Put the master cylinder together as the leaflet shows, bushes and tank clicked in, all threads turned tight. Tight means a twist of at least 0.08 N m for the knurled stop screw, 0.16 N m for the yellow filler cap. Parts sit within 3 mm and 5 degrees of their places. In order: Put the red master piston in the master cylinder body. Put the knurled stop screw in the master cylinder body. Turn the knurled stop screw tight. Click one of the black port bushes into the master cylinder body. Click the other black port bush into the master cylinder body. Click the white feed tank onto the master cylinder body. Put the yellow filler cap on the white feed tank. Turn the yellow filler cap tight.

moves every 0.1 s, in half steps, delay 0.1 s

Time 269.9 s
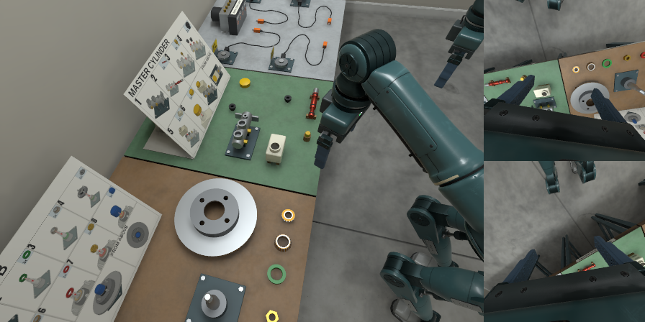C557 R626630401500600500435500424110e697588424 L541622341500600500435500424110e580591281

hold
B503499503
B509498513
B518497525
B528496537
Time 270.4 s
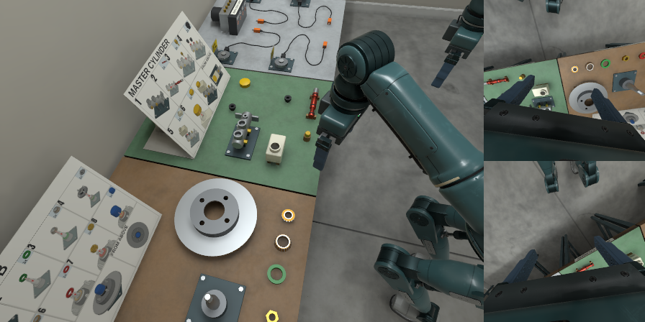C557 R622630401500600500437499422110e694588425 L539622339500600500437500422110e579591281

B536494548
B543493558
B548493565
B552493570
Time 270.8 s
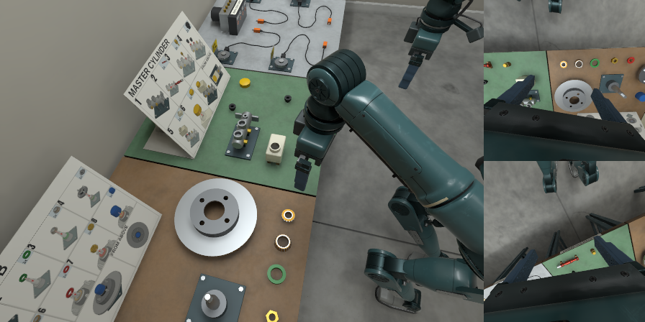C557 R598630403500600500450500413110e668588437 L526622328500600500450500413110e575591277

B554493573
B555493575
B555493573
B552493570
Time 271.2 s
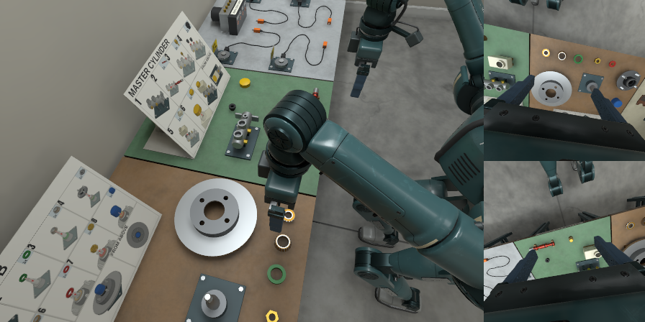C557 R564630398500600500471500404110e625588446 L510622309500600500471500404110e570591270

B548493566
B542494558
B536494549
B529495539
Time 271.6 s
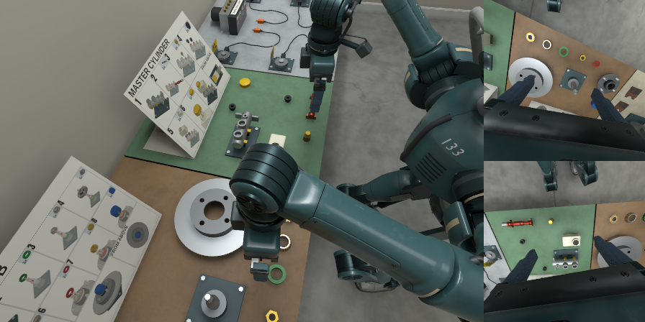C557 R536630387500600500490500400110e585588447 L500622290500600500490500400110e567591263

B520497527
B511498515
hold
hold
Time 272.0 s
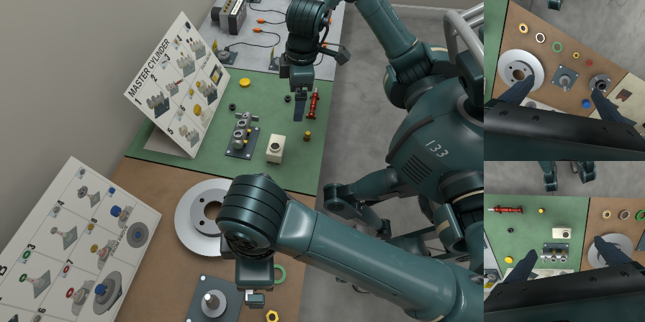C557 R526630382500600500497500400110e567588444 L498622282500600500497500400110e566591260

hold
hold
hold
hold
R505506510500506500460
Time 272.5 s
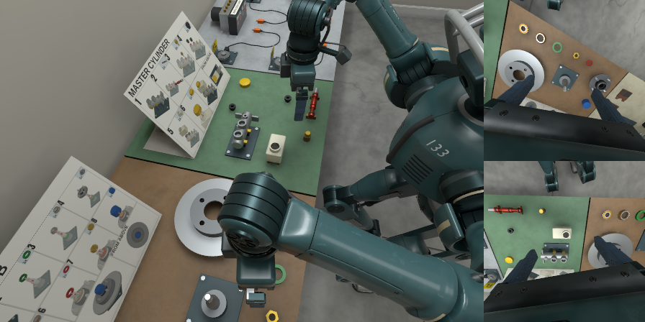C557 R527630382500600500497500400110e567588445 L498622282500600500497500400110e566591260

R511514521500516500460
R516524536500526500460
R520532548500532500460
R523534552500536500460
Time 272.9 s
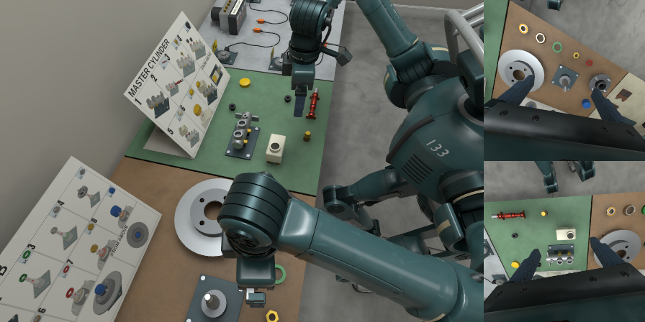C557 R529633387500600500486500401091e570589449 L498622282500600500497500400110e566591260

R525534552500536500460e535512548
R525536552500536500463e538512546
R523536552500536500500
R523536553501536498500
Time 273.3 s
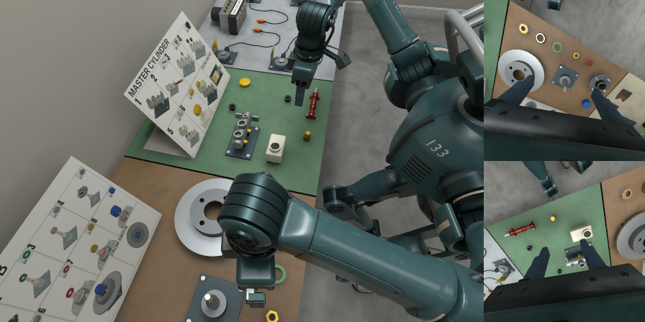C557 R534641398500600500459499409055e577592461 L498622282500600500497500400110e566591260

R524534554501536498500
R525534552500536500500
R523536552500536500500
R523536552500536500500e540528536
